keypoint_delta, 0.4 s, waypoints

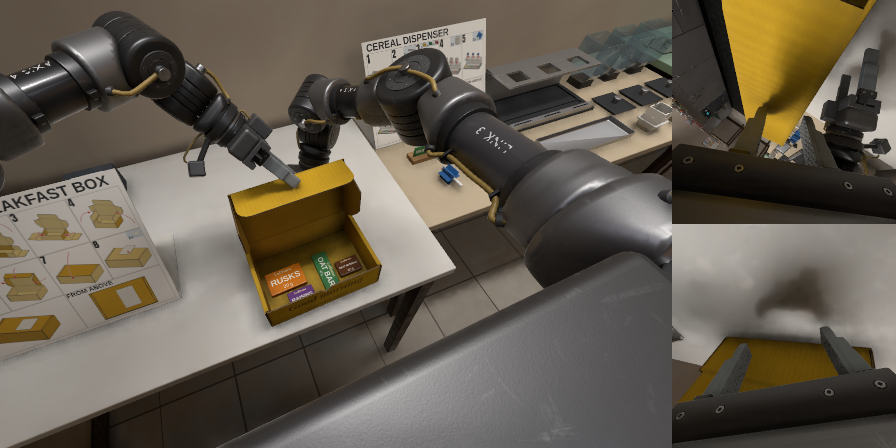R -80 624 475, -21 88 -42, 85 38 36, 84. L -86 425 412, 66 75 -9, -35 41 84, 41. Base. Camera 677, 0 81 58, 100 0 0

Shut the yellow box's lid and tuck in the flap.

R499500500 L514507456486500528484526540 B500500500
